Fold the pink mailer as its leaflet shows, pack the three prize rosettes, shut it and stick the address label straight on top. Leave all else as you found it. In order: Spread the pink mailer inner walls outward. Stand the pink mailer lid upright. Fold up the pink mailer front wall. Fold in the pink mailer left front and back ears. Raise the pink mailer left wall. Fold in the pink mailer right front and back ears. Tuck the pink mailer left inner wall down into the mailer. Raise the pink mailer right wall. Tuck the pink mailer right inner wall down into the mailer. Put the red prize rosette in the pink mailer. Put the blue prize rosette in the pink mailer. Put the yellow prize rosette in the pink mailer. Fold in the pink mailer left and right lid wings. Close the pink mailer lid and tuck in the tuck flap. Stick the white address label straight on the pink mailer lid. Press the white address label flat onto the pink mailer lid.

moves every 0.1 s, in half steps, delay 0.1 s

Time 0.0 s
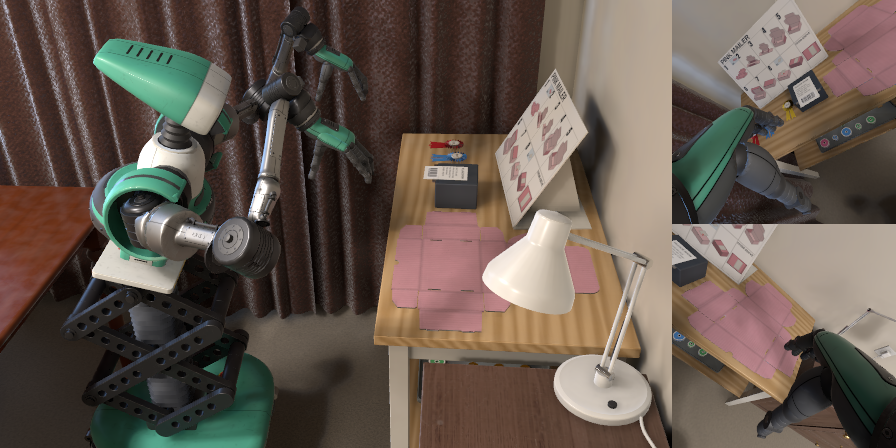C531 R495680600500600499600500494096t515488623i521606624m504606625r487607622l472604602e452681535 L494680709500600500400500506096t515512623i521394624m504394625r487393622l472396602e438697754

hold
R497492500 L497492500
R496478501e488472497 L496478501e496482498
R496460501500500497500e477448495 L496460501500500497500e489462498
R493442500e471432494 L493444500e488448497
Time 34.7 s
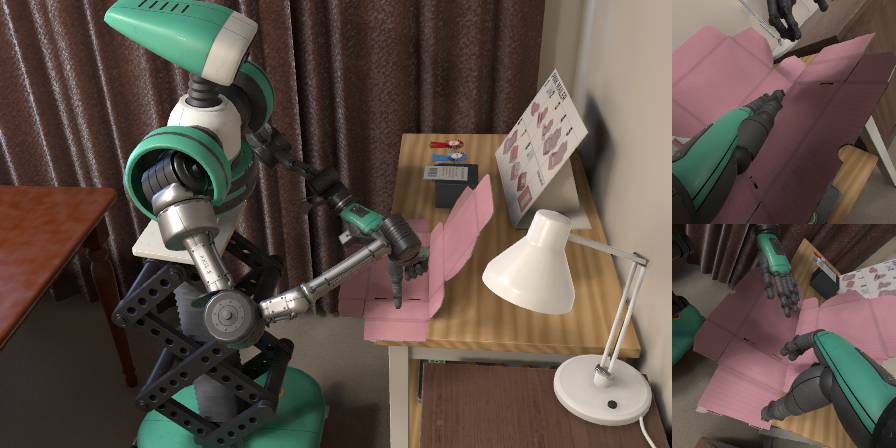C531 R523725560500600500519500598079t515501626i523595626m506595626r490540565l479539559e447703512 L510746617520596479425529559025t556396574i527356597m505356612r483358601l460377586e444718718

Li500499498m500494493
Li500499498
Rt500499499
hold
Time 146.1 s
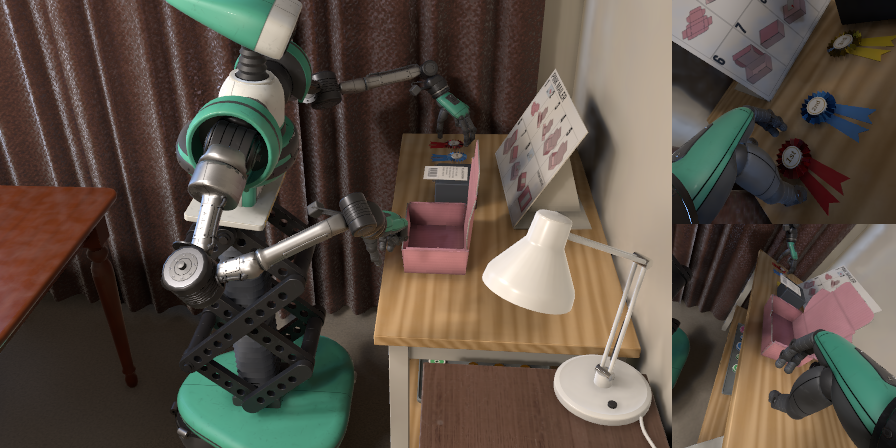C531 R515715577507599515542483589031t515524624i524570625m506570625r490540566l478539559e426697537 L578743771500600500421500561079t515500624i523406625m506406625r490459566l479460559e481697767

L500502500
L500506500
L500510500
L500512500
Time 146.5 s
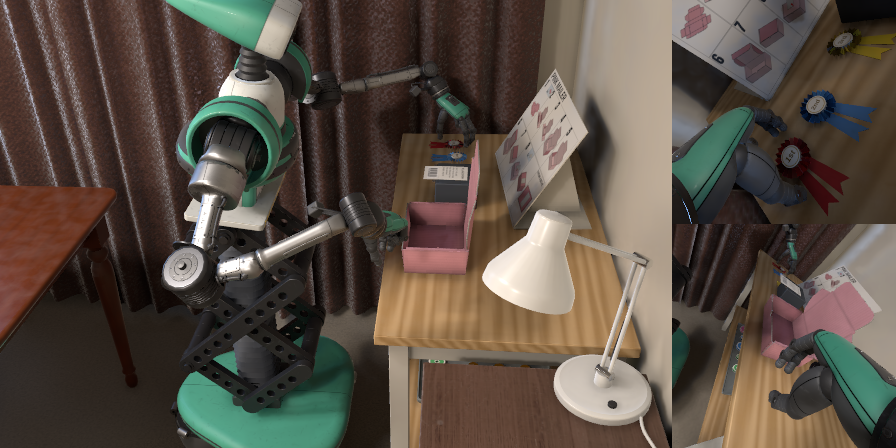C531 R515715577507599515542483589031t515524624i524570625m506570625r490540566l478539559e426697537 L578744771500600500421500561079t515500624i523406625m506406625r490459566l479460559e481697766

L500512500
L500512500
L500508500
L500500500m500499501
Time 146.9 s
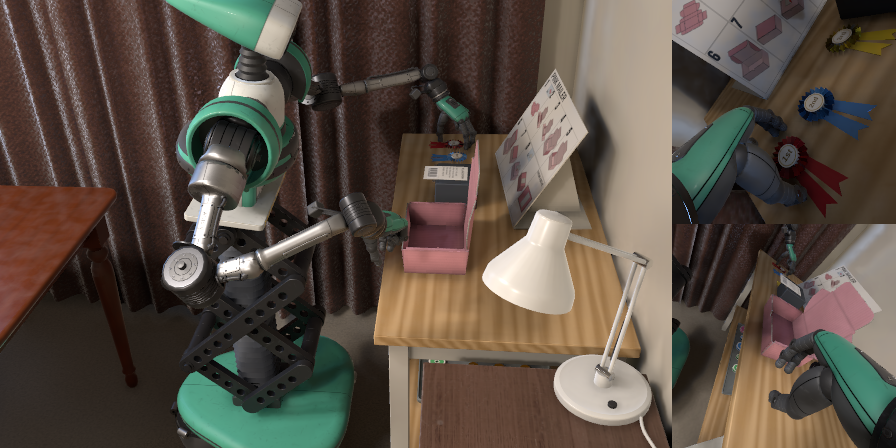C531 R515715577507599515542483589031t515524624i524570625m506570625r490540566l478539559e426697537 L578746771501600500421501561079t515501624i523406625m506406625r490459566l479460559e481698766

Lt501501500
hold
L498500501
Lm500498500
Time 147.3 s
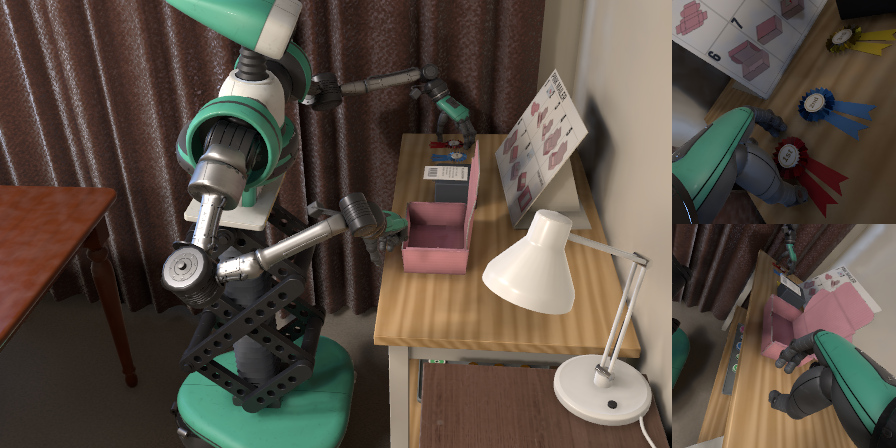C531 R515715577507599515542483589031t515524624i524570625m506570625r490540566l478539559e426697537 L578746771501600500421501561080t515501624i523406625m506406625r490459566l479460559e481698766

hold
Lt500496500i500502500m500501500
Lt500493500i500505500m500505500
Lt500493500i500505500
Lt500493500i500505500m500505500
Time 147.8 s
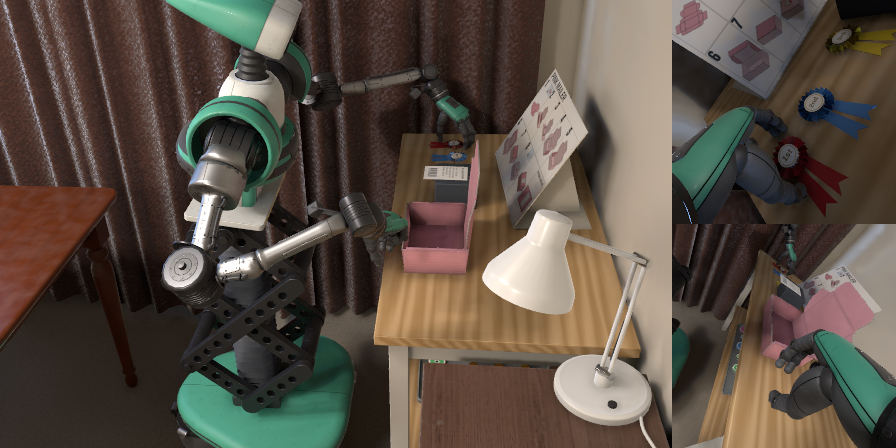C531 R515715577507599515542483589031t515524624i524570625m506570625r490540566l478539559e426697537 L578746771500600500421501561073t515497624i523409625m506408625r490459566l479460559e481698766

Lt500494500i500505500m500505500
Lt499494500i500505500m500505500
Lt499495500i500505500m500505500
Lt500496500i500505500m500505500
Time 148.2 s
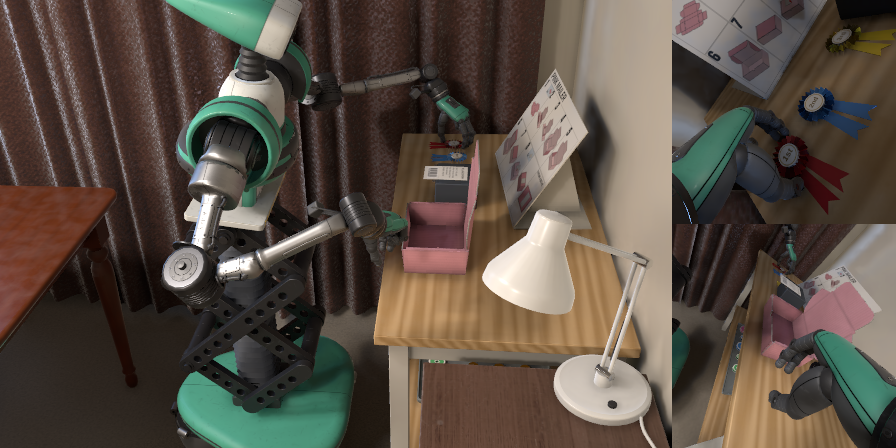C531 R515715577507599515542483589031t515524624i524570625m506570625r490540566l478539559e426697537 L578746771500600500421500561060t515489624i523415625m506413625r490459566l479460559e481698766

Lt500496500i500505500m500505500
Lt500496500i501500500m500505500
Lt500501500i500499500m500505500
Lm500505500
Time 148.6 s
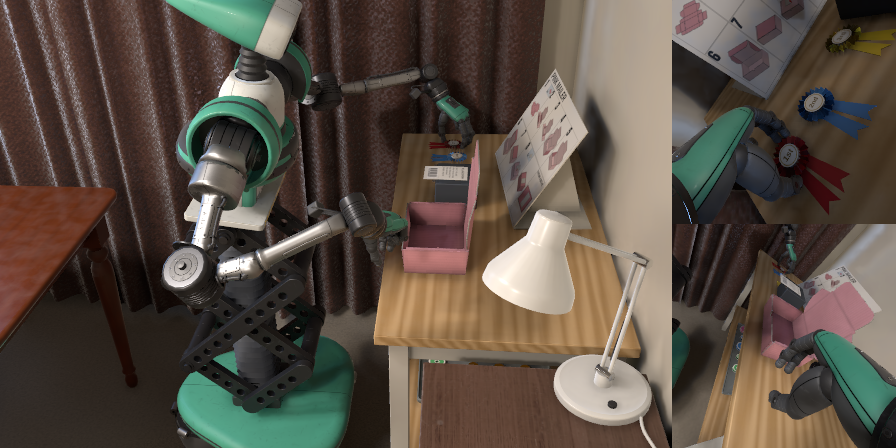C531 R515715577507599515542483589031t515524624i524570625m506570625r490540566l478539559e426697537 L578746771500600500421500561054t515487624i524417625m506419625r490459566l479460559e481698766

Lt500496500i500502500m500501500
Lt501489500i500505500m500502500r500500498l500500499
Lt501483498i499508499m500504499r500500497l501500497
Lm500506498
Lt501485498i499508499m500507498r500500497l501499498
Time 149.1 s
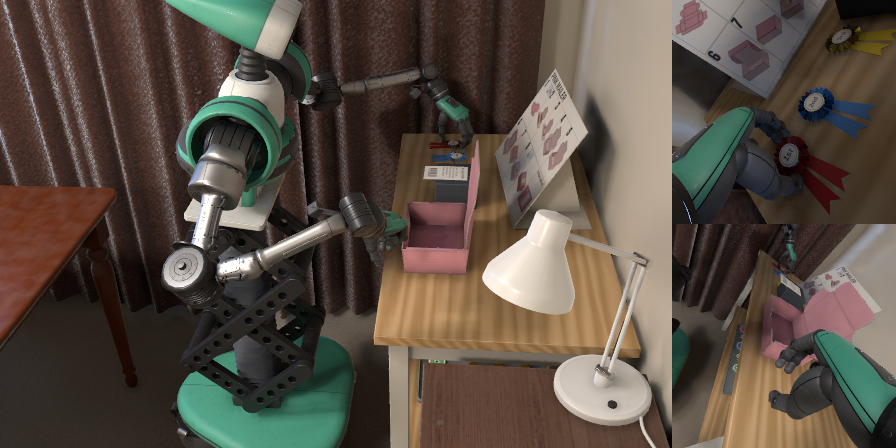C531 R515715577507599515542483589031t515524624i524570625m506570625r490540566l478539559e426697537 L578746771500600500421500561051t515486624i524419625m506420625r490459564l479460557e481698766

Lm500507499r500500497l500500498
Lt501485498l500500498
L500500500r500500497l500500498
L500478500
L499450498r500499497l500499498
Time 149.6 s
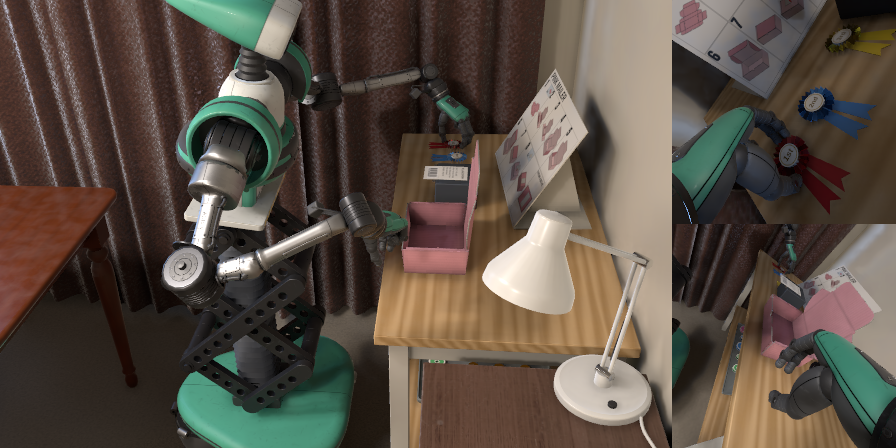C531 R515715577507599515542483589031t515524624i524570625m506570625r490540566l478539559e426697537 L578746771500600500421500561051t515486624i523419625m506420625r490459560l479460554e481698766

L498426487500502500500
L494422467502506499500
L489434437500510497500r499499498l500499498
L483452411499514496500
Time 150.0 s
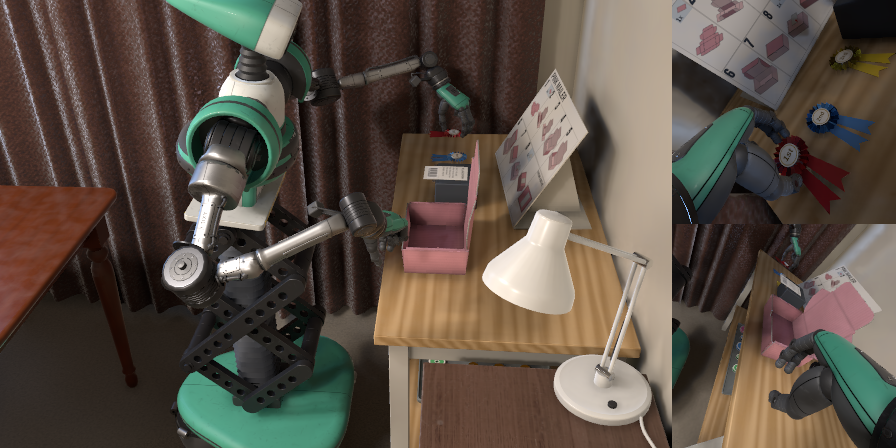C531 R515715577507599515542483589031t515524624i524570625m506570625r490540566l478539559e426697537 L578734769500600500422500562051t515486624i523419625m506420625r491459558l479459552e480695768

L480468394499516496500
L480474389499518496500
L480476386499518496500
L480474386499518496500
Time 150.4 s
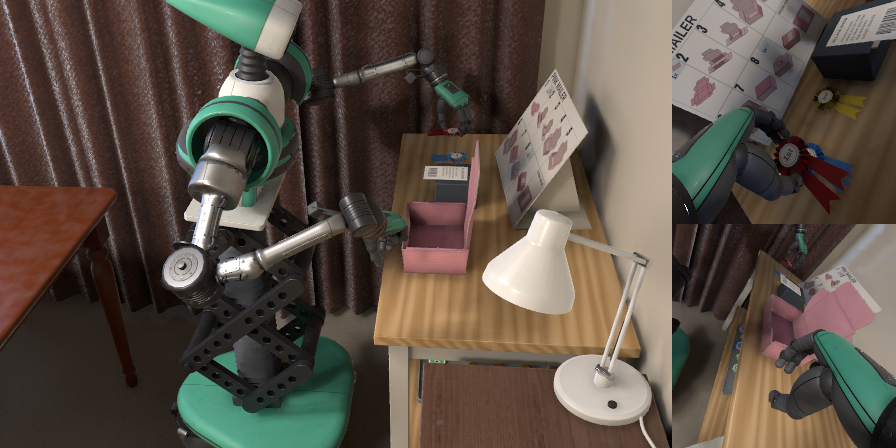C531 R515715577507599515542483589031t515524624i524570625m506570625r490540566l478539559e426697537 L574726749504600501428502570051t515486624i523419625m506420625r490458556l478458551e475696769

L480474386499518496500
L479474387499518496500
L479476387499518496500
L480476386499518496500
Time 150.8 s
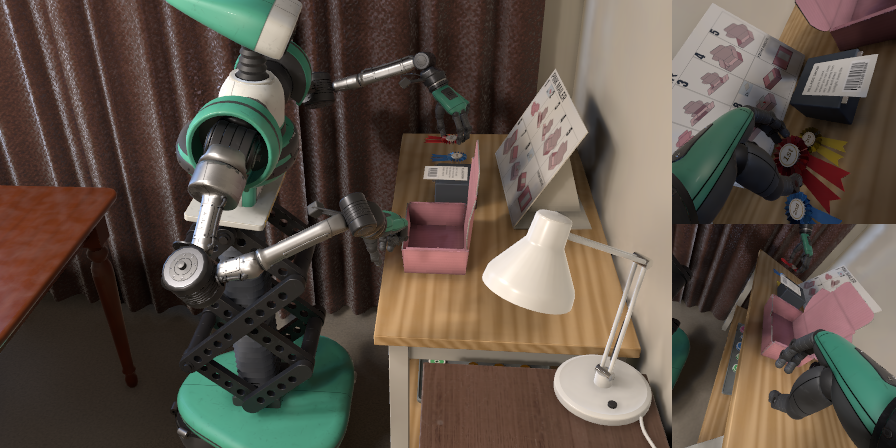C531 R515715577507599515542483589031t515524624i524570625m506570625r490540566l478539559e426697537 L570721726507600500438504578051t515486624i523419625m506420625r490458556l478458551e476698768

L480474386501518494500
L480474386499518496500
L479474387499516496500
L479474387499516496500
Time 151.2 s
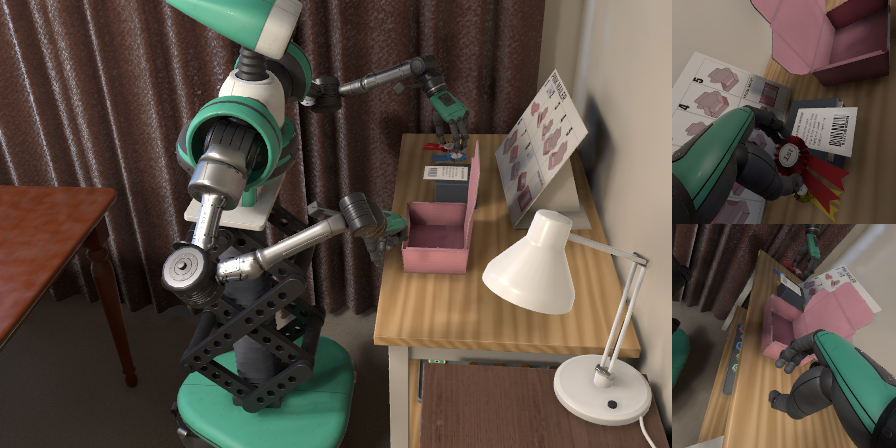C531 R515715577507599515542483589031t515524624i524570625m506570625r490540566l478539559e426697537 L565716703511599500448506585051t515486624i523419625m506420625r490458556l478458551e483700763

L480476386501516494500
L480482386499516496500
L480490386499514496500
L481498388499510498500
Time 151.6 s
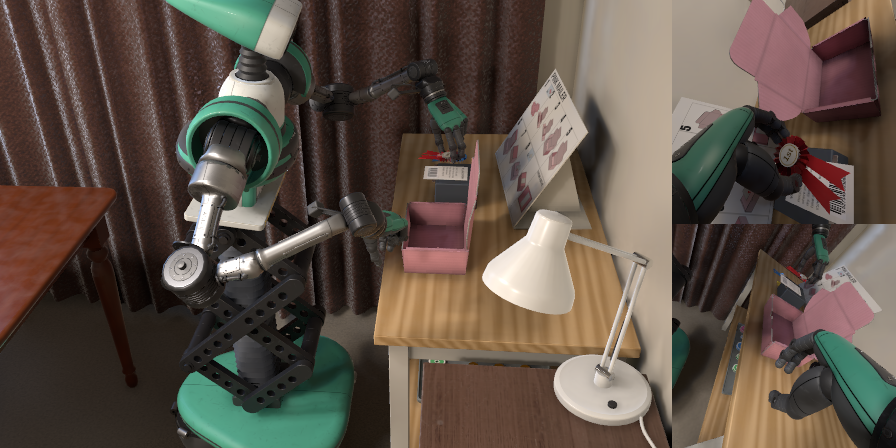C531 R515715577507599515542483589031t515524624i524570625m506570625r490540566l478539559e426697537 L561711680514599499458507591051t515486624i523419625m506420625r490458556l478458551e493703754

L483508387499506498500
L485516386
L485524386
L485526386t500485498i500508500r500499500
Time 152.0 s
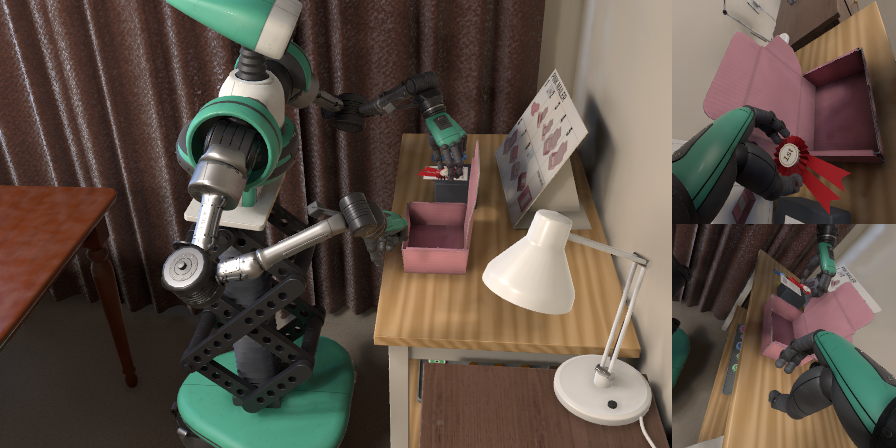C531 R515715577507599515542483589031t515524624i524570625m506570625r490540566l478539559e426697537 L557712657515599498463507593051t515486624i523419625m506420625r490458556l478458551e501706741

L485526386
L487526386
L488532393
L487540403
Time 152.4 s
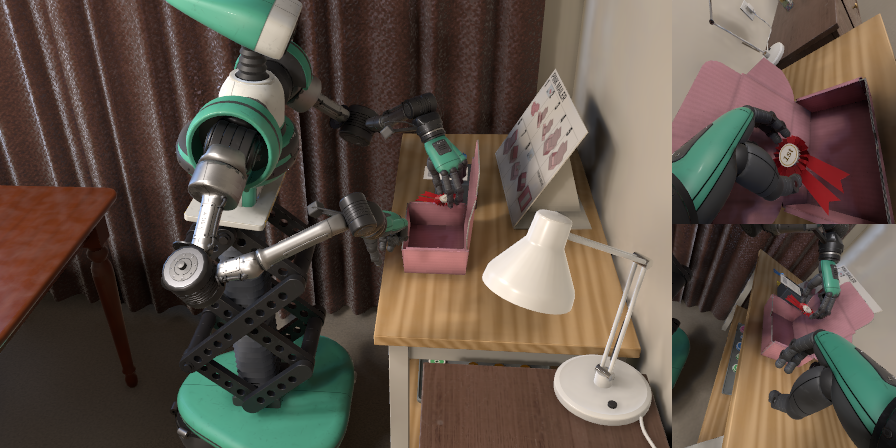C531 R515715577507599515542483589031t515524624i524570625m506570625r490540566l478539559e426697537 L554717634515599498463507593051t514485624i524419626m506420625r490457556l478458551e506709725

L491566435
L496592471
L499594496500500500500
L500574503
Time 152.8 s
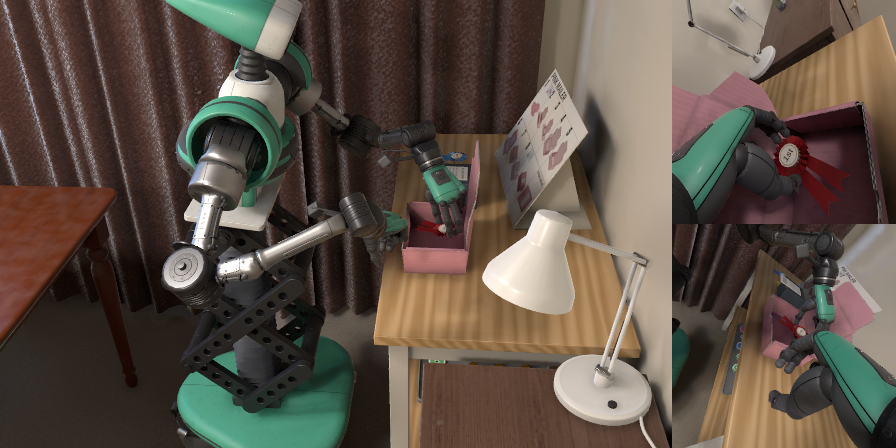C531 R515715577507599515542483589031t515524624i524570625m506570625r490540566l478539559e426697537 L552729620515599498463507593051t514485624i524419626m506420625r490457556l478458551e505712716

L502550503
L501538502
L498522501
L498510501
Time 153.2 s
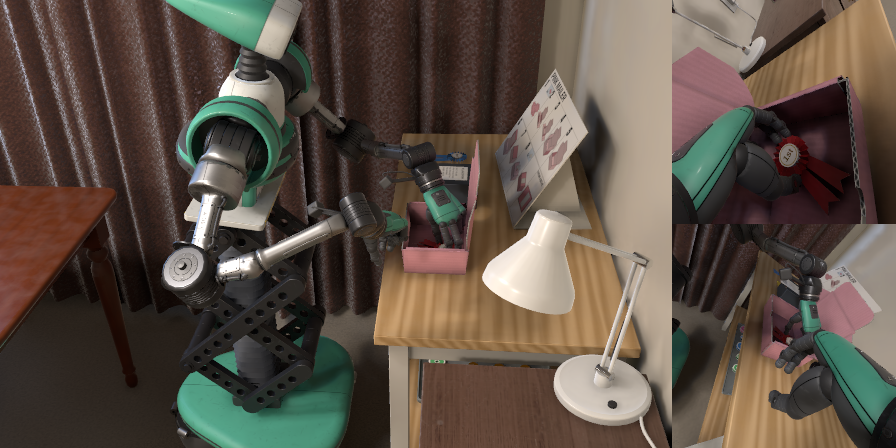C531 R515715577507599515542483589031t515524624i524570625m506570625r490540566l478539559e426697537 L553741620515599498463507593051t514485624i524419626m506420625r490457556l478458551e502716717

hold
Lt503485498
hold
hold
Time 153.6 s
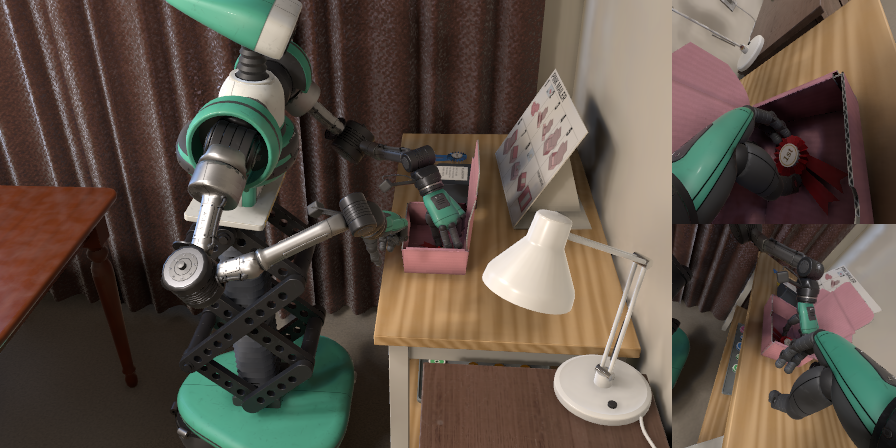C531 R515715577507599515542483589031t515524624i524570625m506570625r490540566l478539559e426697537 L552742620515599498463507593051t514485624i524419626m506420625r490457556l478458551e501716717

L500504500
L500508500
L500510500
L500510500
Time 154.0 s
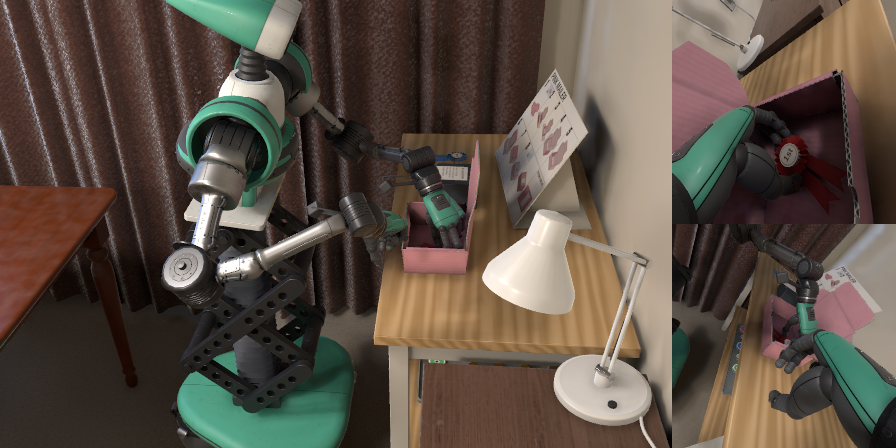C531 R515715577507599515542483589031t515524624i524570625m506570625r490540566l478539559e426697537 L552743620515599498463507593051t515485624i524419626m506420625r490457556l478458551e501716717

L498512501
L500500500
hold
hold
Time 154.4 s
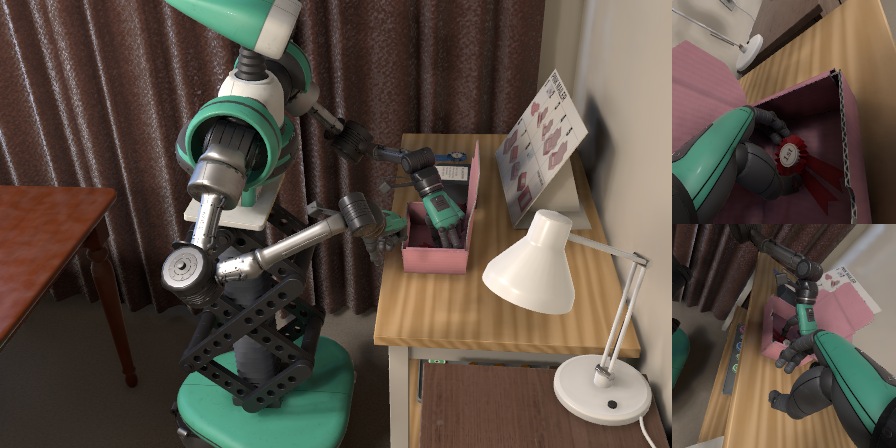C531 R514715577507599515542483589031t515524624i524570625m506570625r490540566l478539559e426697537 L552743620515599499463507593051t514485624i524419626m506420625r490457556l478458551e501716717

hold
hold
hold
L501500502t501493499i499504499m500504499
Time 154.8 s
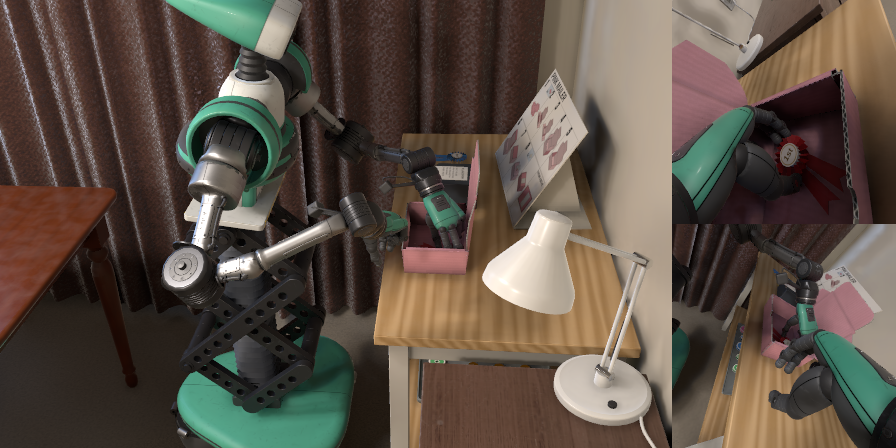C531 R515715577507599515542483589031t515524624i524570625m506570625r490540566l478539559e426697537 L552743620515599498463507593051t515485624i524419626m506420625r490457556l478458551e501716717

Lt499500500i500501500m500501500
Lt500501500i500499500m500499500
Lt500501500i500498500m500498500
Lt500501500m500498500
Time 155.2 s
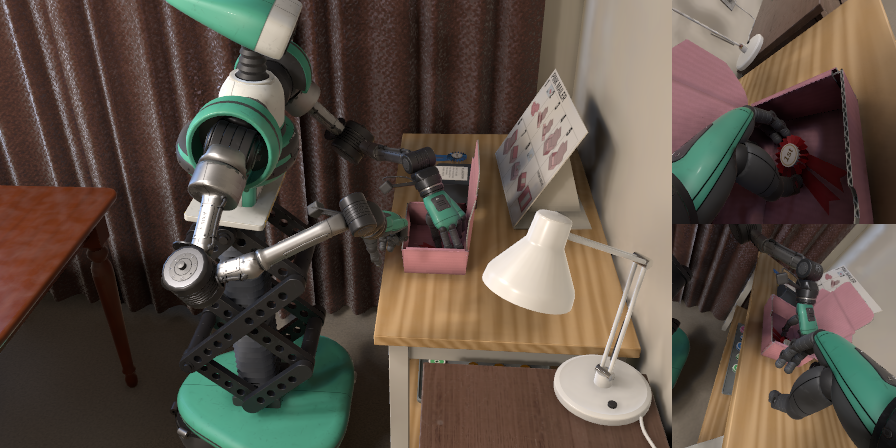C531 R515715577507599515542483589031t515524624i524570625m506570625r490540566l478539559e426697537 L553743620515599498463507593054t515487624i524417625m506418626r490457556l478458551e501716717

Li500499500
hold
Lt500501500
hold
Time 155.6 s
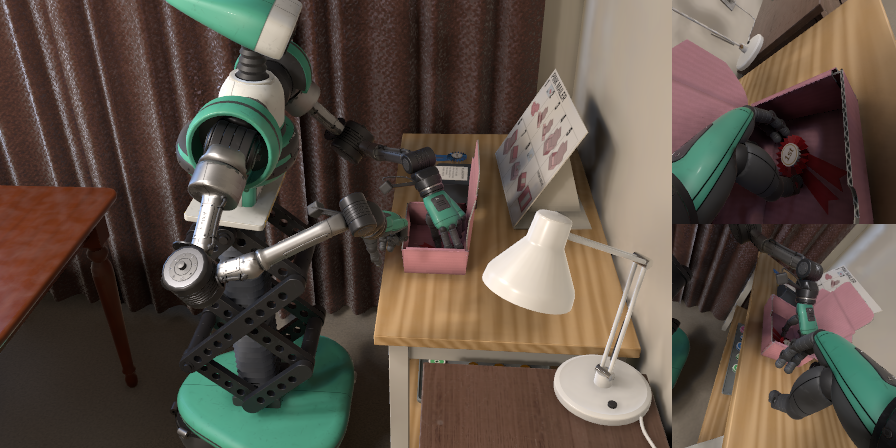C531 R515715577507599515542483589031t515524624i524570625m506570625r490540566l478539559e426697537 L553743620515599498463507593056t515487624i524416625m506417626r490457556l478458551e501716717

Lt500502500i500502500
hold
L498494501i500501500
L498472501t501501500
L500440500r500501502l500501501
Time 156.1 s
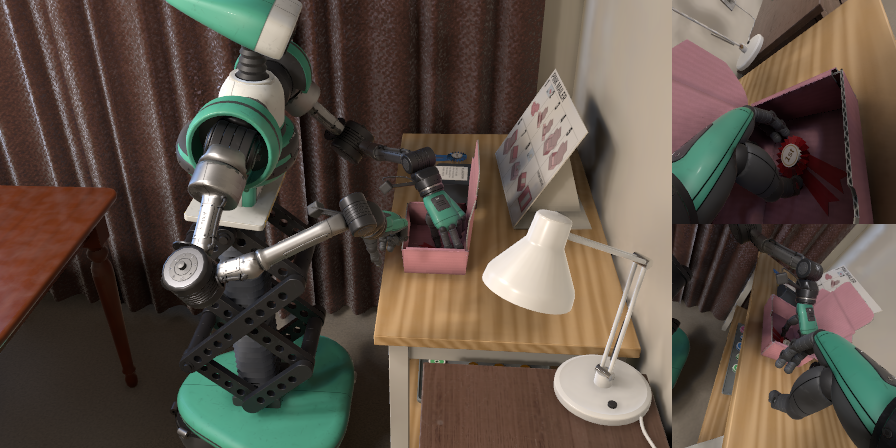C531 R515715577507599515542483589031t515524624i524570625m506570625r490540566l478539559e426697537 L552743620515599498463507593056t515488624i524417625m506417626r490457556l478458551e501716717

L499408498r500502504l501502505
L496396505t499500500r500501503l500501504
L487410534500498500500i499500500r500501506l501502504
L473436566500496503500l500501504
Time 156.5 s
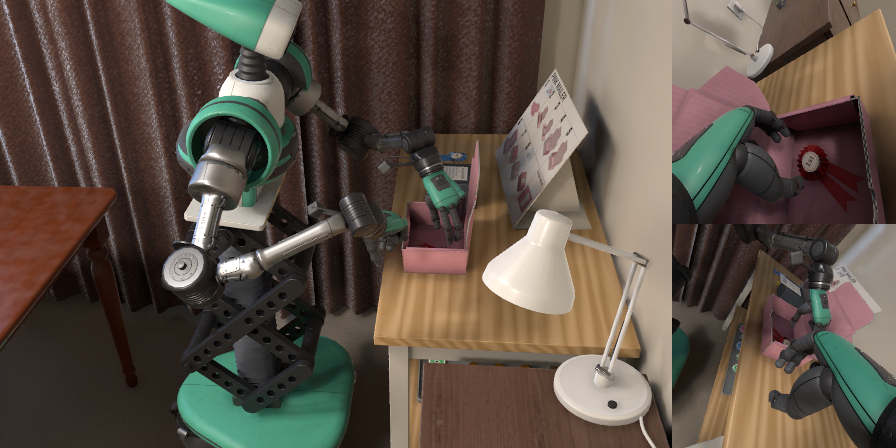C531 R515715577507599515542483589031t515524624i524570625m506570625r490540566l478539559e426697537 L552728621516599498463508593057t515489624i524417625m506417626r490459560l478460554e505712716

L463458593501496504500m500501500r500501505l501501504
L457468605501494504500r500500502l500500502
L455474609501494504500r500500502l500500501
L453476610501494504500r500500501l500500501
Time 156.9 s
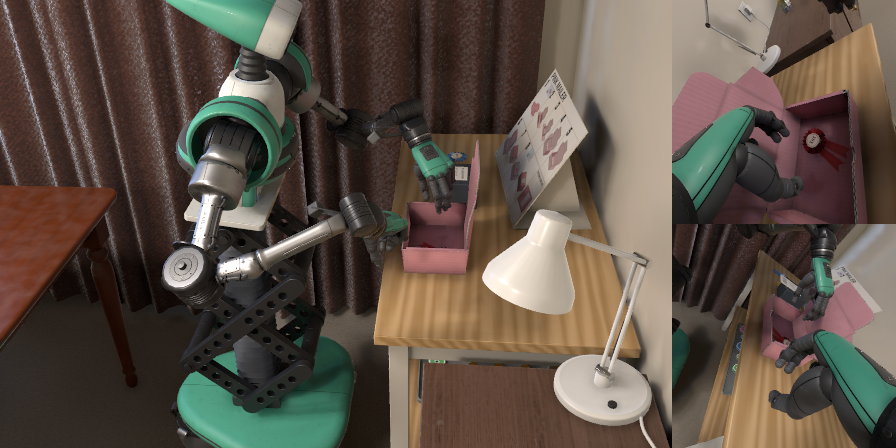C531 R515715577507599515542483589031t515524624i524570625m506570625r490540566l478539559e426697537 L546717637514599498460508591056t515489624i523417625m506418626r490460565l479461559e503711729

L455476609502494506500
L456476610502494506500
L463478610502494506500
L472484609501494504500
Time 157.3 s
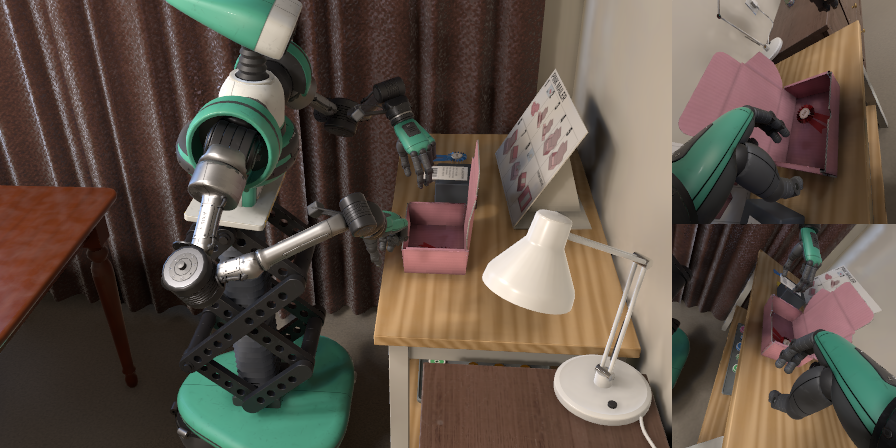C531 R515715577507599515542483589031t515524624i524570625m506570625r490540566l478539559e426697537 L537712659512599498456507589056t515489624i523417625m506418626r490460566l478461560e493709748

L491494607501494504500
L510502606501494504500e427464567
L533512604502494506500
L548522601502494506500
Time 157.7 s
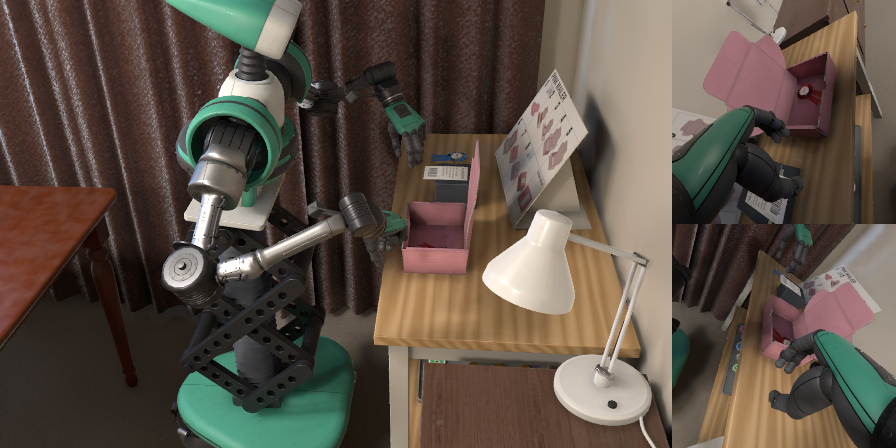C531 R515715577507599515542483589031t515524624i524570625m506570625r490540566l478539559e426697537 L535710680510600499452506587056t515489624i523417625m506418626r490460566l478461560e478702765

L559528600501494504500
L562528601501494502500
L565528601502494503500
L564528599502494503500
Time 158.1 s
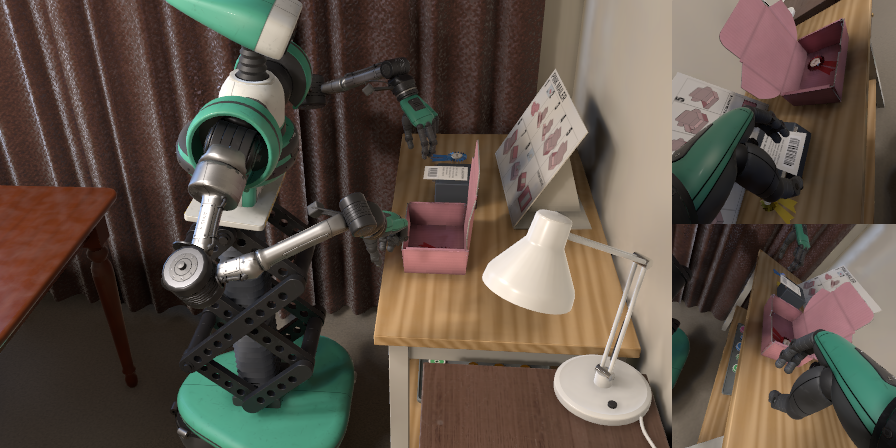C531 R515715577507599515542483589031t515524624i524570625m506570625r490540566l478539559e426697537 L545716700506600499448504585056t515489624i523417625m506418626r490460566l478461560e470699770

L564526599501494504500
L564526599500494503500
L564526599501492502500
L561528599501492502500
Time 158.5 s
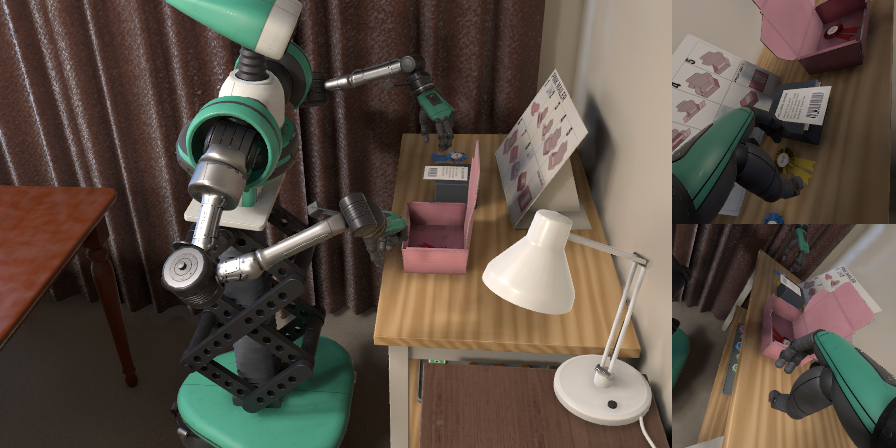C531 R515715577507599515542483589031t515524624i524570625m506570625r490540566l478539559e426697537 L559721720503600499445503583056t515489624i523417625m506418626r490460566l478461560e471697770

L561528599502494503500
L561528596501494504500
L554524582501494502500
L541518564
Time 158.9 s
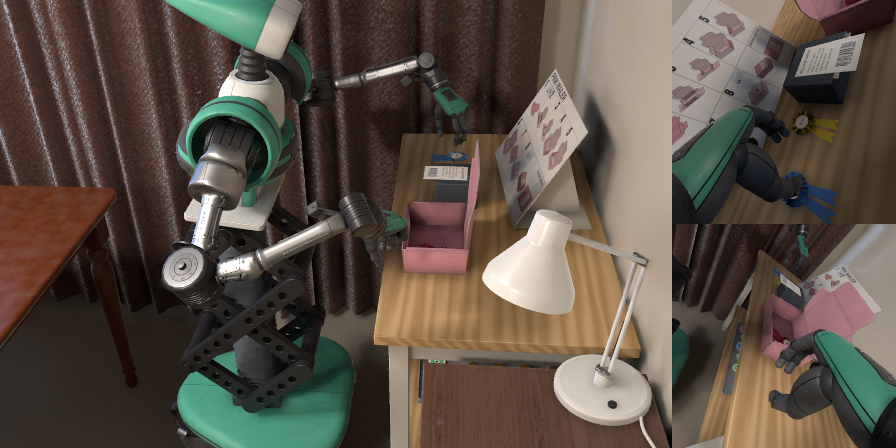C531 R515715577507599515542483589031t515524624i524570625m506570625r490540566l478539559e426697537 L571727740501600499441501581056t515489624i523417625m506418626r490460566l478461560e478696768

L523510535502498499500
hold
hold
hold
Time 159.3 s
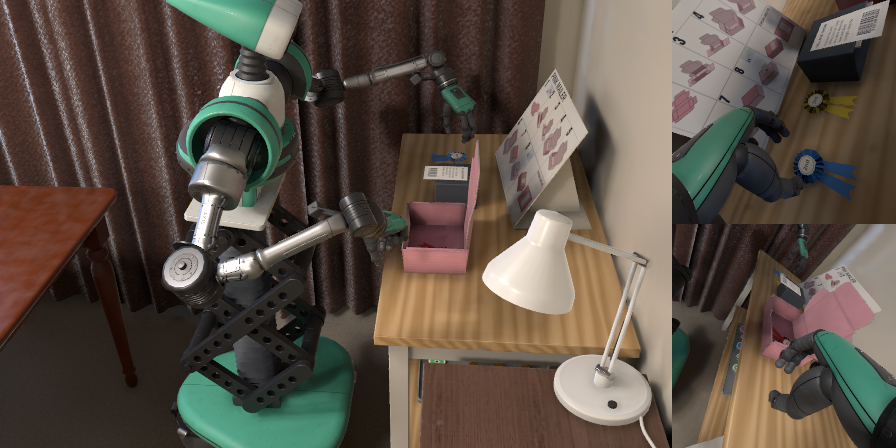C531 R515715577507599515542483589031t515524624i524570625m506570625r490540566l478539559e426697537 L577730749500600500440501580056t515489624i523417625m506418626r490460566l478461560e483695766

hold
L501534504501498502500t500505500i500495500m500494499
L500564507t500511500i500489500m500489499
L501574504t500511500i500489500m500489500
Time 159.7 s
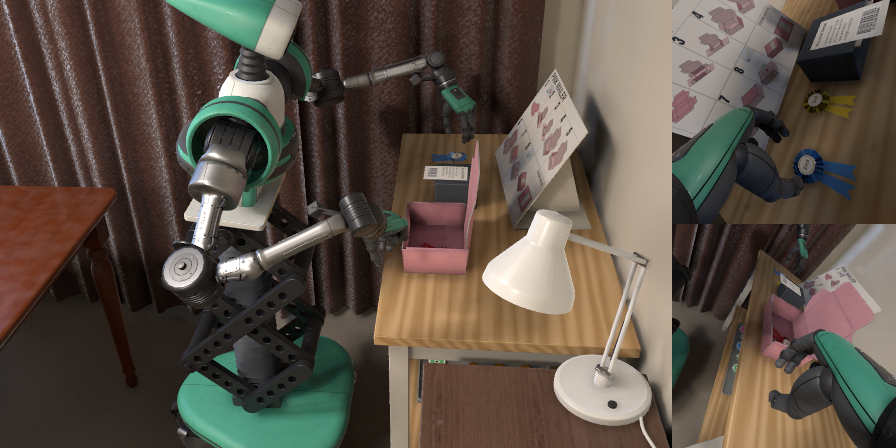C531 R515715577507599515542483589031t515524624i524570625m506570625r490540566l478539559e426697537 L577731749501600500439500579059t515490624i523416625m506416625r490460566l478461560e483696766

L501556502i500494500
L500532500
hold
hold
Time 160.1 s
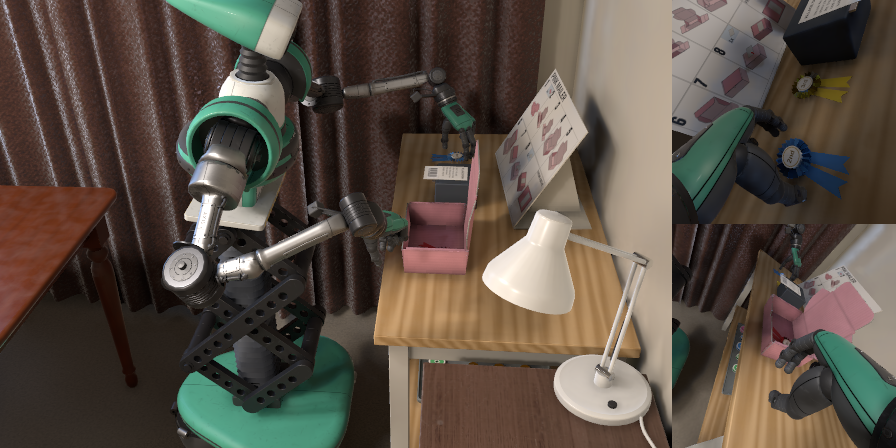C531 R515715577507599515542483589031t515524624i524570625m506570625r490540566l478539559e426697537 L577744750500600500439500579080t514501624i523406626m506406625r490460566l478461560e482700764

hold
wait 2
L500504500
L500508500
L500512500
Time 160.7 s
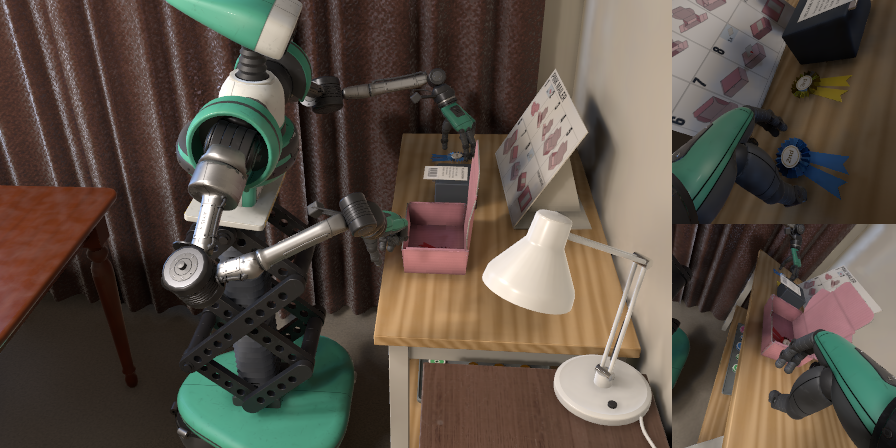C531 R515715577507599515542483589031t515524624i524570625m506570625r490540566l478539559e426697537 L577744750500600500439500579080t514501624i523406626m506406625r490460566l478461560e482700764

L500512500
L500512500
L500512500
L500500500
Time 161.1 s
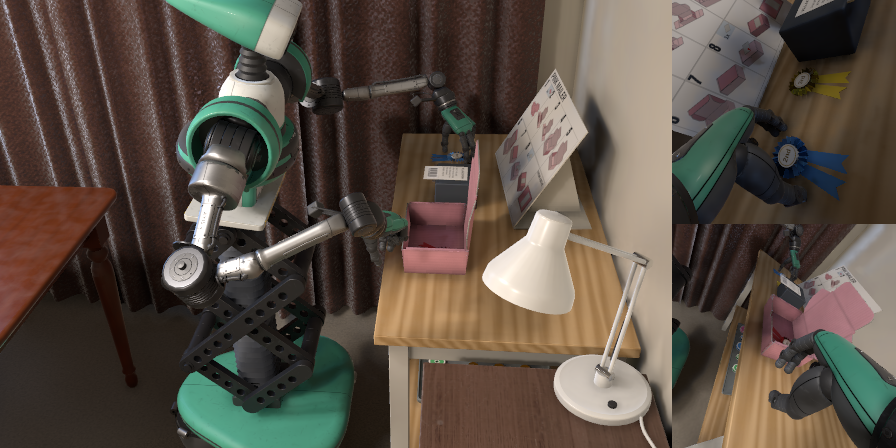C531 R515715577507599515542483589031t515524624i524570625m506570625r490540566l478539559e426697537 L577746750500600500439500579080t514501624i523406626m506406625r490460566l478461560e482700763

hold
hold
hold
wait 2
Lt501498500
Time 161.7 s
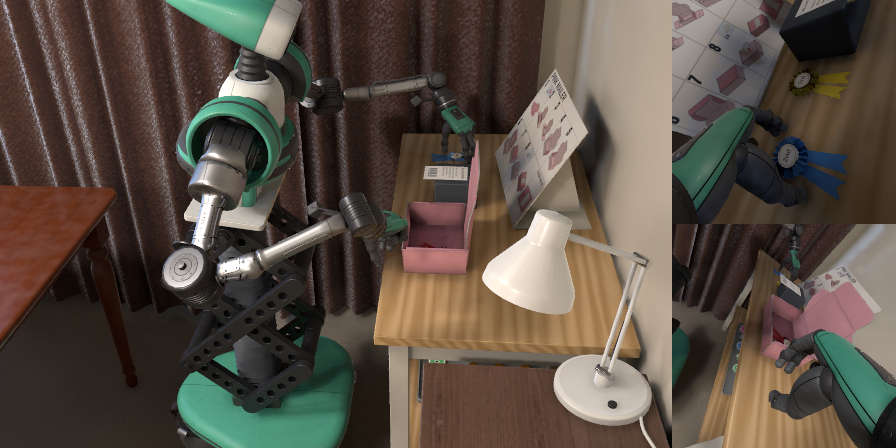C531 R515715577507599515542483589031t515524624i524570625m506570625r490540566l478539559e426697537 L577746749500600500439500579080t514501624i523406626m506405625r490460566l478461560e482700763

L498500501t501493500i500504500m500505500
hold
Lt500493500i500504500m500505500
Lt500494500i500504500m500505500
Lt500494500i500504500m500505500
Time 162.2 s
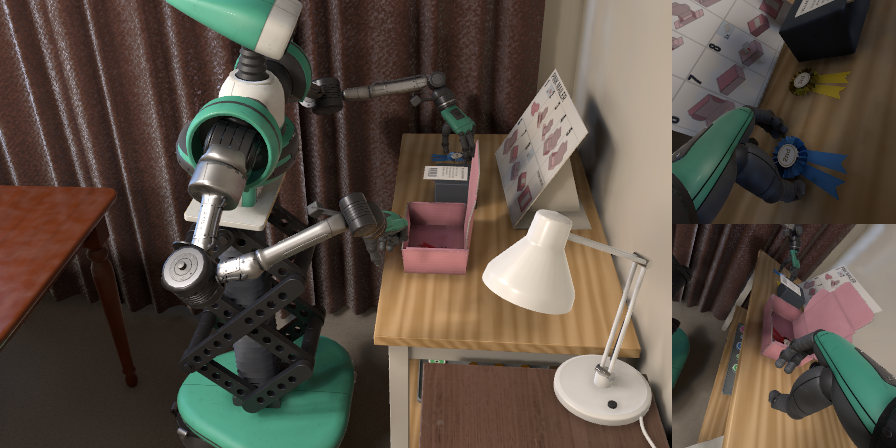C531 R515715577507599515542483589031t515524624i524570625m506570625r490540566l478539559e426697537 L577746750500600500439500579068t515493624i523410626m506410625r490460566l478461560e482700764

Lt500495500i500504500m500505500
Lt500496500i500504500m500505500
Lt500496500i500504500m500505500
Lt500496500i500505500m500505500
Lt500501500i500504500m500501500
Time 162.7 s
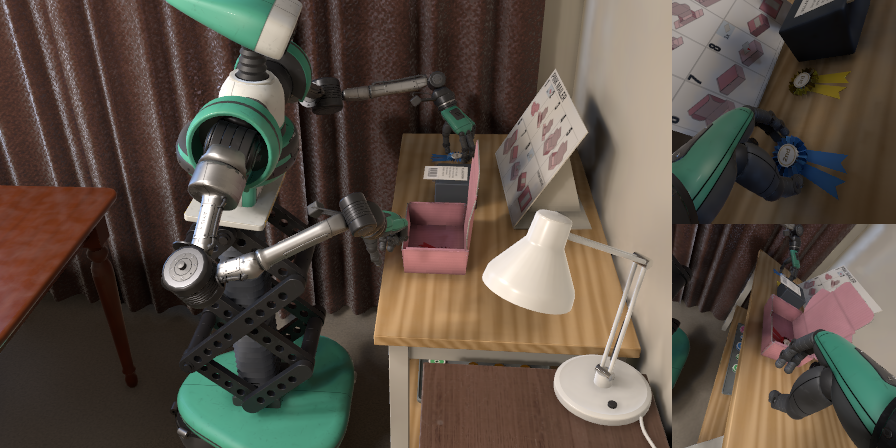C531 R515715577507599515542483589031t515524624i524570625m506570625r490540566l478539559e426697537 L577746750500600500439500579055t515486624i523417626m506417625r490460566l478461560e482700764

Li500501500m500499500
Lt500494500i500501500m500502500r500500499l500500499
Lt500488499i500503499m500505499r500500497l501499498
Lt501484498i500506499m500508498l501499497
Lm500508499r500500497
L500494500i499508500m500509499r500500497l501500498
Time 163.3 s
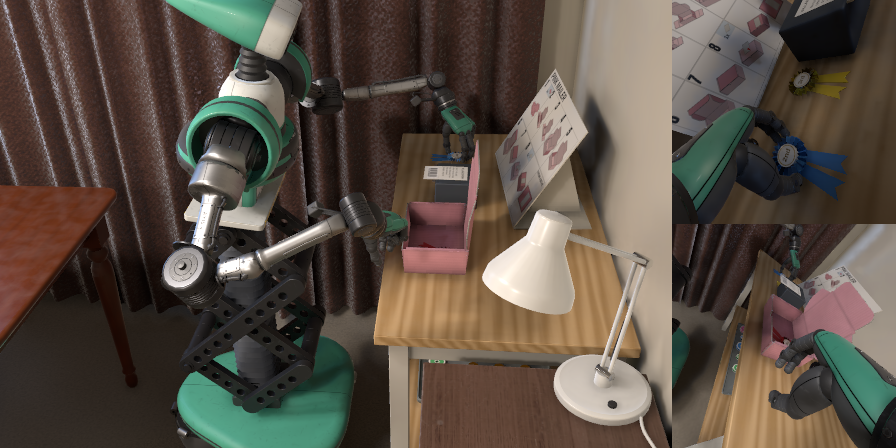C531 R515715577507599515542483589031t515524624i524570625m506570625r490540566l478539559e426697537 L577746750500600500439500579052t515485624i524418625m506418625r490460564l479460558e482700764

L500470500r500500497l500500498
L499442496r500500497l500500498
L497422482r500500497l500500498
L492422461499502498500
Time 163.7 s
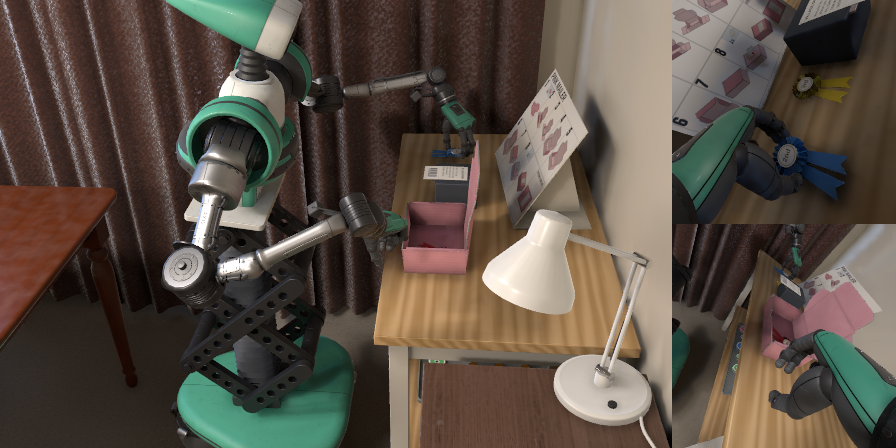C531 R515715577507599515542483589031t515524624i524570625m506570625r490540566l478539559e426697537 L577741750500600501439500579051t515485624i524419625m506418625r490460560l479460555e482699765

L485436434499506498500t501485498r500499498l500499498
L480454411500508497500
L478464397500508497500
L478468393499506496500r500499499l500499499
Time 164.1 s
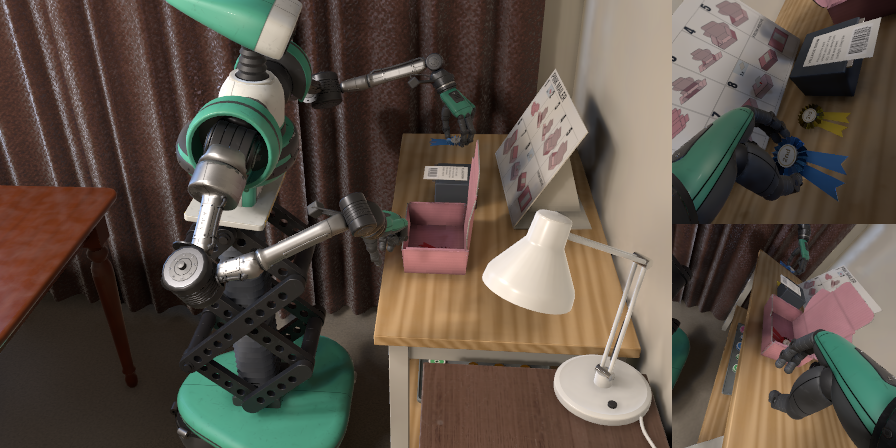C531 R515715577507599515542483589031t515524624i524570625m506570625r490540566l478539559e426697537 L574728738502600501441500581051t515485624i524419625m506419625r490459558l479459552e481697766

L475470393498508497500
L475470393498508497500
L476470391499508496500r499499499
L476470391499508496500
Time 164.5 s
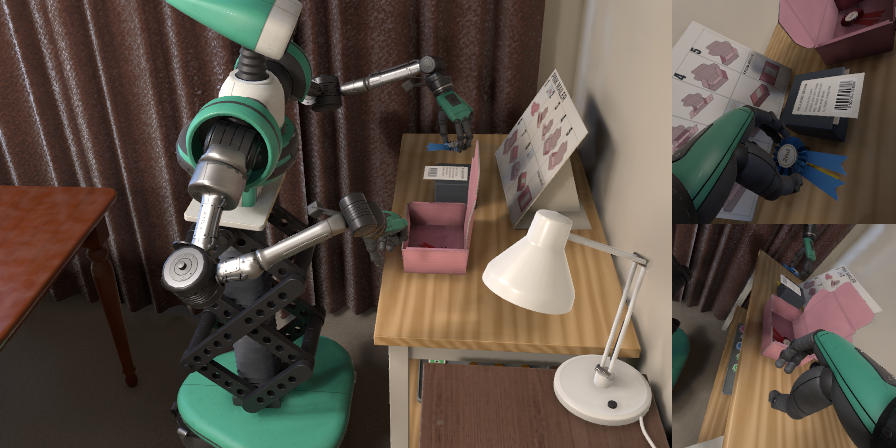C531 R515715577507599515542483589031t515524624i524570625m506570625r490540566l478539559e426697537 L569721716504600500446502584051t515485624i524419625m506419625r490458557l478458552e482699764

L476468391499508496500
L478468393499508496500
L478470393499506496500
L478474393498508497500
